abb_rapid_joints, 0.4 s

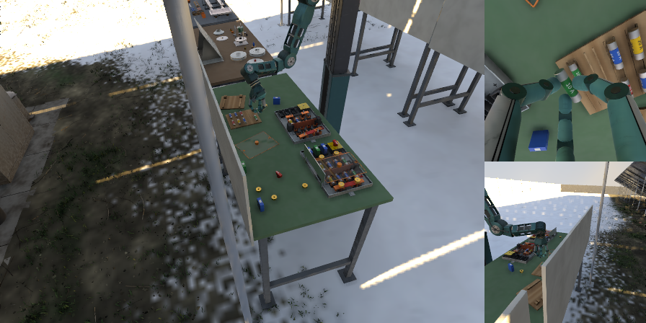R joints -28 17 83 41 -108 84, 384 238 934, 0 0 -100, 69 -72 0, 18, tips 0 -16 152, 17 10 153, -14 8 152. Torso joints 834. Base. Camera 409 1679 1890, 6 -72 -69, -100 1 -9
MoveAbsJ [-27.9,17.3,82.8,40.5,-107.8,84.1], vmax, fine, tool0;
g_MoveTo 17.6;
Set_thumb [0.0,-15.7,152.1];
Set_index [16.8,9.7,152.9];
Set_middle [-14.0,8.1,151.9];
Set_torso [834.4];
Set_base [0.0,0.0,0.0];

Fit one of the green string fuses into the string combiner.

MoveAbsJ [-42.7,1.1,105.6,41.5,-103.6,100.1], vmax, fine, tool0;
g_MoveTo 2.6;
Set_thumb [0.0,-14.4,151.6];
Set_index [12.5,7.1,151.0];
Set_middle [-12.4,7.5,151.3];
